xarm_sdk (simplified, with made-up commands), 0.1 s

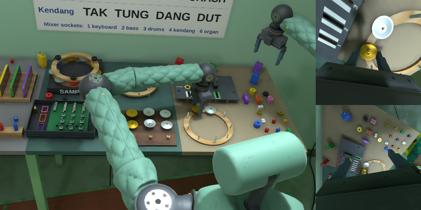R 922 -173 281, 0 0 -100, -68 -73 0, 110. L 793 99 28, 0 0 -100, -86 -51 0, 47. Base. Camera -487 271 1166, 74 1 -67, 10 -99 10
right.set_servo_cartesian([922.2, -172.9, 281.0, -179.9, -0.1, -43.0])
right.set_gripper_position(850)
left.set_servo_cartesian([792.7, 99.4, 28.3, 179.8, 0.0, -59.0])
left.set_gripper_position(365)
base.move(0.0, 0.0, 0.0)

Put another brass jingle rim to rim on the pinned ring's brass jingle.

right.set_servo_cartesian([922.1, -172.9, 281.0, -179.9, -0.1, -43.0])
left.set_servo_cartesian([792.7, 99.2, 22.5, 179.7, 0.0, -59.0])
left.set_gripper_position(339)
